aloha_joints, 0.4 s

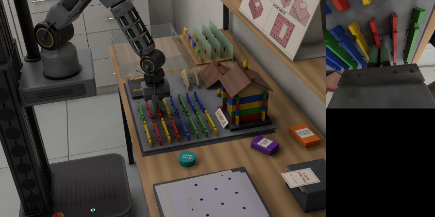R joints 37 39 113 0 28 -128, 396 -249 28, 1 0 -100, -100 -2 -1, 5. Torso joints 471. Base. Camera 224 -1614 890, 12 84 -53, 98 -18 -7
[0.638, 0.682, 1.968, 0.004, 0.482, -2.227, 0.06, 0.471, 0.000, 0.000, 0.000]

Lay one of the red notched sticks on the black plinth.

[0.625, 0.591, 1.990, 0.003, 0.552, -2.213, 0.00, 0.471, 0.000, 0.000, 0.000]
